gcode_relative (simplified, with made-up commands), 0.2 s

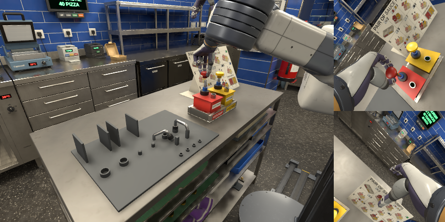R 623 -125 445, 0 0 -100, 100 0 0, 96, tips 15 -12 123, 21 106 124, 4 106 125, -13 107 122, -28 104 102. L 501 82 213, -1 0 -100, -75 66 1, 33, tips 15 -22 124, 25 -70 126, 6 -70 125, -11 -43 56, -22 -42 51. Base. Camera 199 843 421, 50 -74 -45, -83 -56 0

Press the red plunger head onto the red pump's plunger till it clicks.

T2 G91 G1 X-2.8 Y-1.4 Z-3.2 A0.0 B0.0 C0.0 S18.1
